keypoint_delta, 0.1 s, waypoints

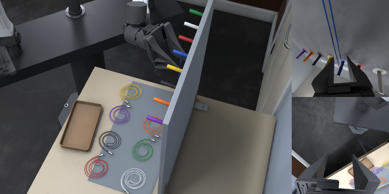R -514 1044 818, -2 100 5, 87 -1 49, 75. L 100 833 675, 68 -33 -65, 69 -2 73, 39. Camera 1262, 0 83 56, 100 0 0

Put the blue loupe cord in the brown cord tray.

R500500500500500500500500500 L500499501490502487510502509
